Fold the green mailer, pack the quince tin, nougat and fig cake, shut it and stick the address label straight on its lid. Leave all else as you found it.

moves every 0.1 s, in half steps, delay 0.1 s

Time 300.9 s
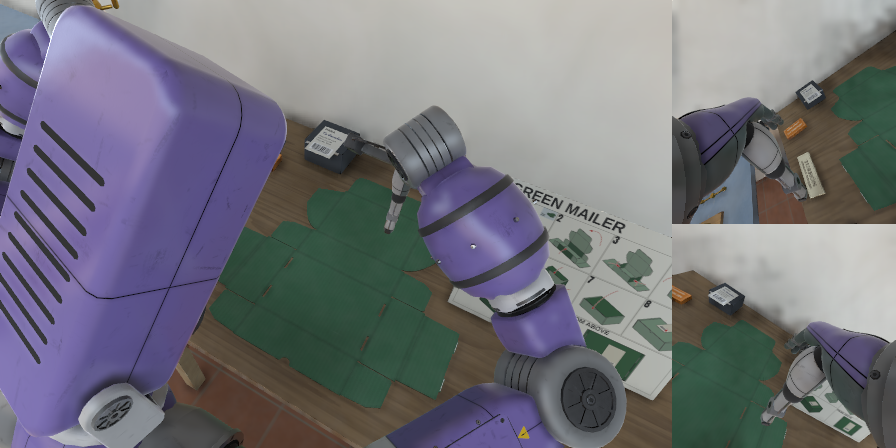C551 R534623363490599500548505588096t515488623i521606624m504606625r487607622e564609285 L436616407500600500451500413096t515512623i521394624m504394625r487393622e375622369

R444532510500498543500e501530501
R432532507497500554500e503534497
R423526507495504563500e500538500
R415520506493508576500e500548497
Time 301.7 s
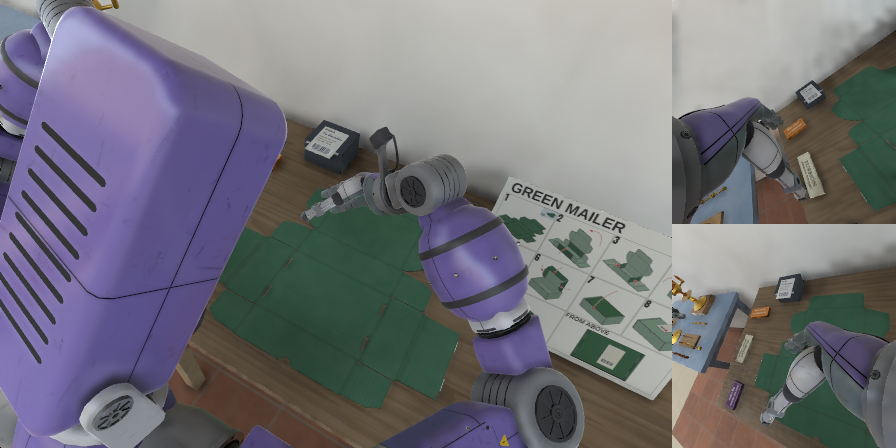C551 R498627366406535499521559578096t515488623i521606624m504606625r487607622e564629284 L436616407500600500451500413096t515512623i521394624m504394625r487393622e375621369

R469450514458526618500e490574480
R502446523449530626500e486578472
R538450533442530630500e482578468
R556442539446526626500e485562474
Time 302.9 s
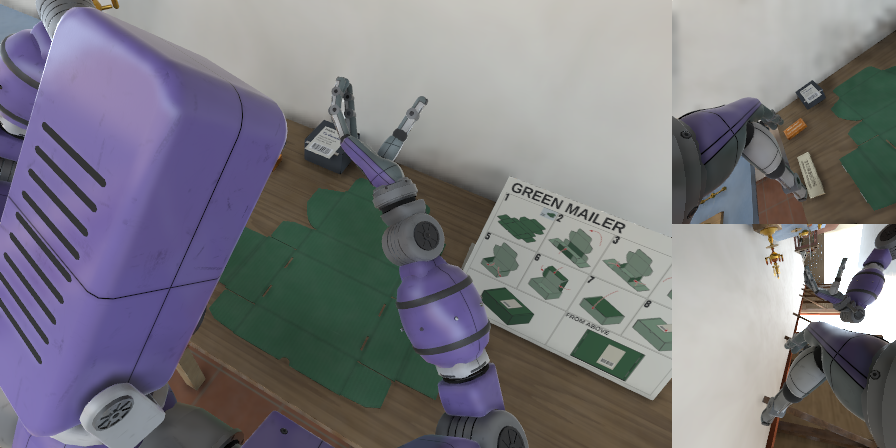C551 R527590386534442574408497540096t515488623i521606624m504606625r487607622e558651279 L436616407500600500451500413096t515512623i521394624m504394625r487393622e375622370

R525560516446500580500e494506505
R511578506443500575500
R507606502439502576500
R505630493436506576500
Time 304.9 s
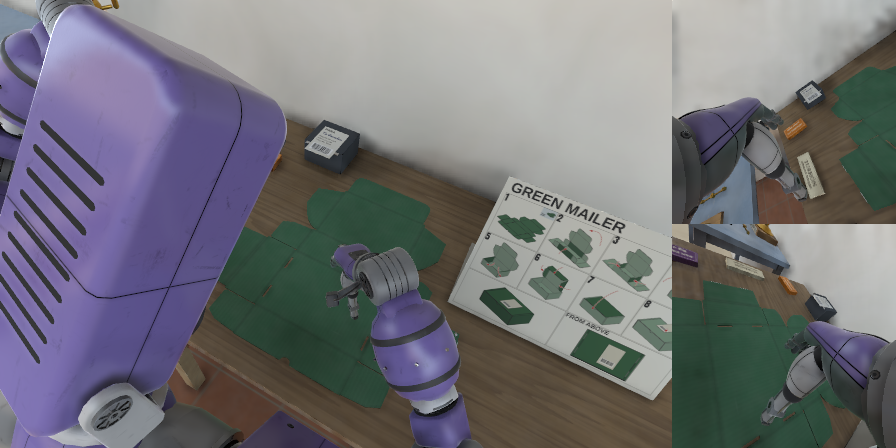C551 R516674353500600500473500596096t515488623i521606624m504606625r487607622e550665273 L436616407500600500451500413096t515512623i521394624m504394625r487393622e375621369

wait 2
Li499500500m500510500r500504501
Li497500500m500534493r500524499
Li495500500m501555471r501558481
Li495500500m502550457r502560455
Lm502528461r503539449
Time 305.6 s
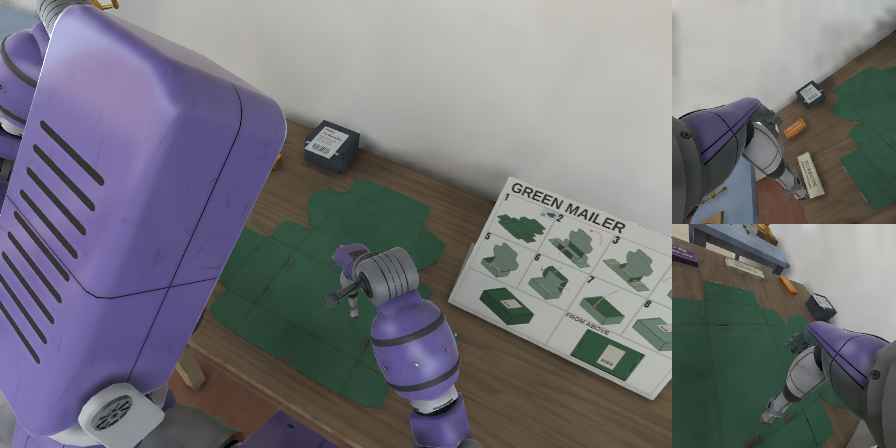C551 R516674353500600500473500596096t515488623i521606624m504606625r487607622e550664273 L436616407500600500451500413079t515512623i517395624m505440609r488436614e375621369

hold
Lm501503492
Lm500500494r500500494
Lm500500496
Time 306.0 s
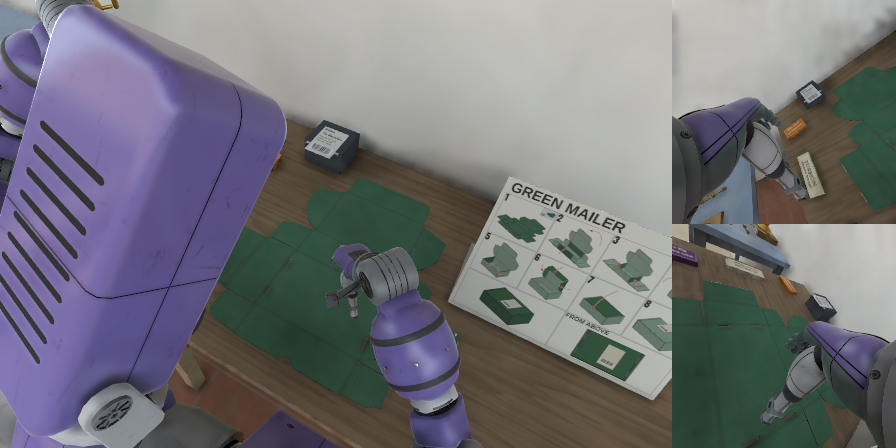C551 R516674353500600500473500596096t515488623i521606624m504606625r487607622e550664273 L436616407500600500451500413071t515512623i515395624m506457578r490460569e375621369

hold
Ri499500500m500490500r500496501
Ri497500500m500465493r500476499
Ri495500500m501445471r501442481
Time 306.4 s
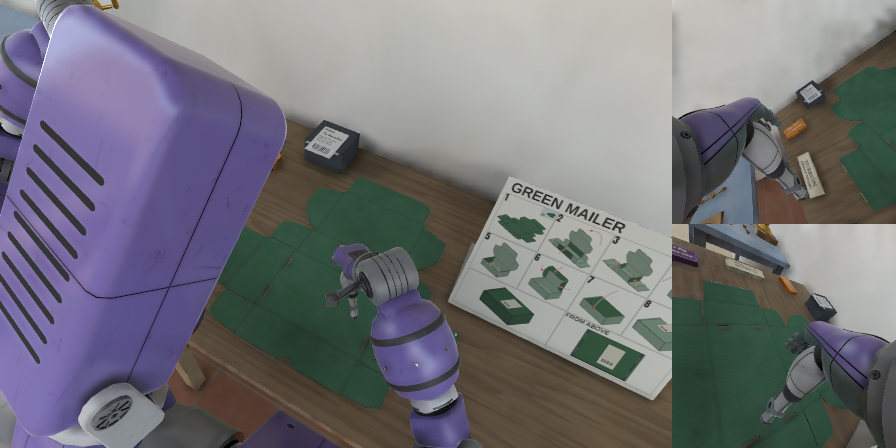C551 R516674353500600500473500596096t515488623i521606624m504601625r488604622e550664273 L436616407500600500451500413072t515512623i515395624m506457575r490460566e375621369

Ri495500500m502450457r502440455
Rm502472461r503461449
Rm501492479
Rm501497492r501499488
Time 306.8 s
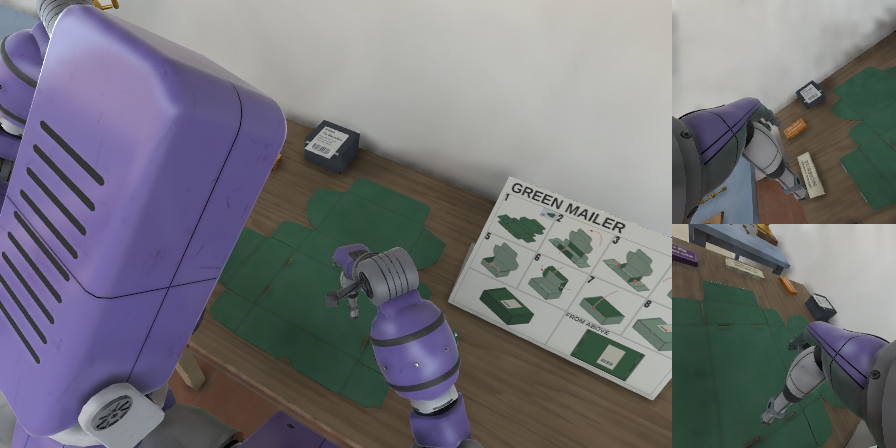C551 R516674353500600500473500596072t515488623i515605624m506544582r490540576e550664273 L436616407500600500451500413072t515512623i515395624m506457575r490460566e375621369

Rm500500494r500500494
Rm500500496
Ri500498501 Li500502501
R500502500t500506502i500488502 L504506499500504500500t500494502i500512502
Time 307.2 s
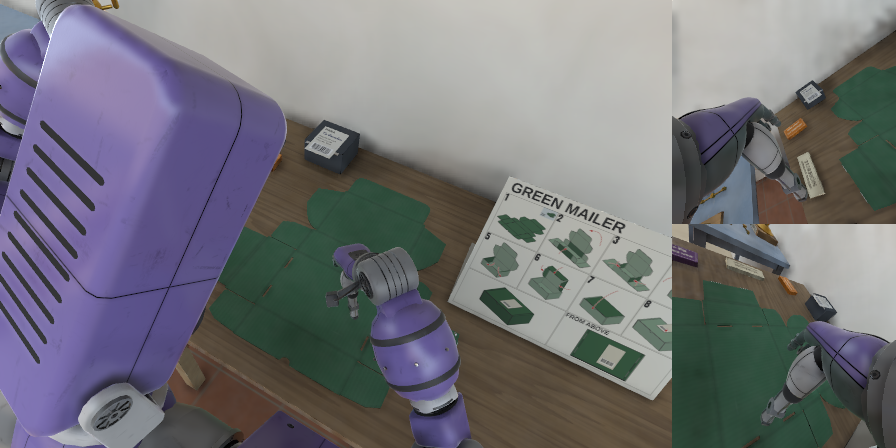C551 R516674353500600500473500596072t515488623i515605624m506544575r490540566e550664273 L436616407500600500451500413072t515512623i515395624m506457575r490460566e375621369

R500504500t500511501i500483499 L510516499500510500500t500489501i500517499e495504497
R500510500t500511501i500486497 L520532501499518501500t500489501i500514497e485504492
R500516500t500511500i500490490 L533548500499526501500t500489500i500510490e488512492
R500520500500500497500t500509496i501490484 L540560499499534501500t500491496i501510484
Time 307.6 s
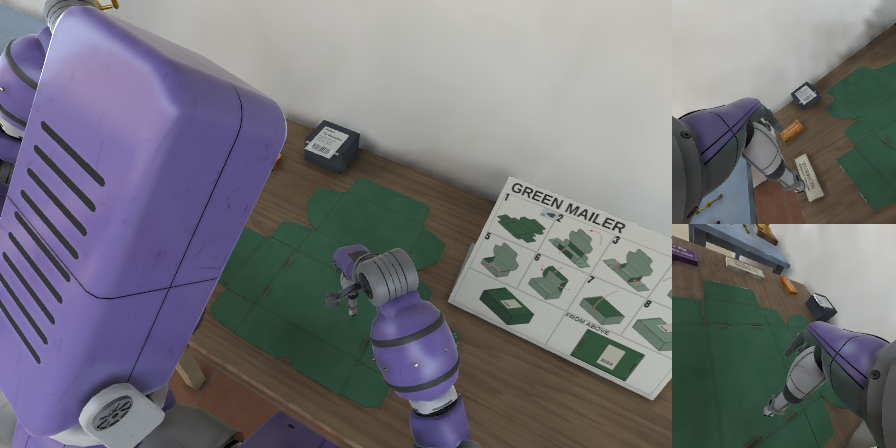C551 R516676353500600500473500596052t515499625i515588623m506544575r490540566e550665272 L439621407499600500442499418052t515501625i515412623m506457574r490460566e373623368

R500520500t500511490i501489487 L543564500499538501500t500489490i501511487
R500520500t500512483i500497493 L544568501499538501500t500488483i500503493
R499520499t500509486i500497498 L544568498500538503500t500491486i500503498
R499518499t500506494i500501499 L544566498500538503500t500494494i500499499
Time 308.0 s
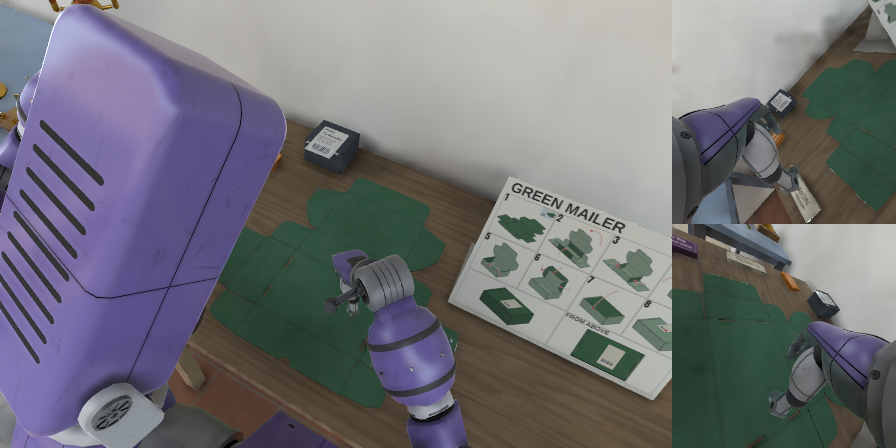C551 R516680353501600500473500596032t516513612i516578608m506544575r490540566e549667270 L449636407497600499422497438032t516487612i516423609m506457574r490460566e375630368

R500518500t500504503i501493498m500500498r500500499 L543566500499538501500t500496503i501507498m500500498r500500499
R501518501t500501498i500498499m500500499r500501500 L544568498499538501500t500499498i500502499m500500499r500499500e530540503
R500516500t500501498i500498499 L544568498499538501500t500499498i500502499
R500514500t501509495i501493498m500500498r500500498 L544566501499538501500t501491495i501507498m500500499r500500498
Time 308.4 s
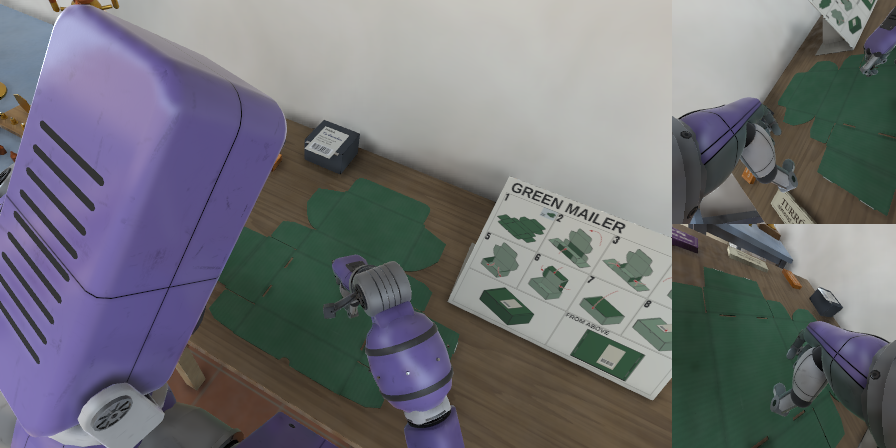C551 R516684353501600500473500596026t516518609i517573607m506544573r490540566e549668269 L458650406495600499407495463025t516482609i517427607m506457573r490460566e382638369

R500514500t500499499i500501501m500500501r500499500 L543564500499538501500t500501499i500499501m500500501r500501500
R500514500t500502499i500499501m500500501 L544566498501538501500t500498499i500501501
R500514500t500497500i499504502r500500501 L543566500501536501500t500503500i499495502
R500516500 L538566501499530501500
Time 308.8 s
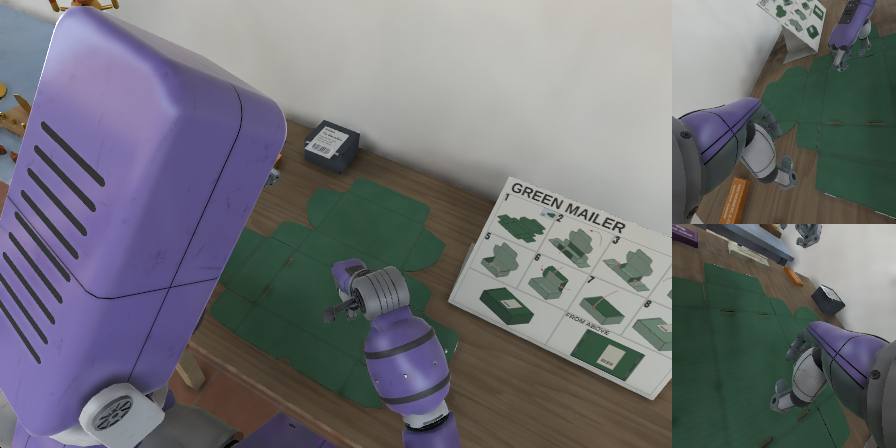C551 R516687353501600500473500596023t516520607i517572607m506544574r490540566e548669267 L468665406494600500401494492022t516480607i517428607m506457574r490460566e391644370

R500516500i500502500 L532566503499524501500i500498500
R500514500 L527566506500514500500
R500514500 L518562508
R500514500 L515564508501502501500
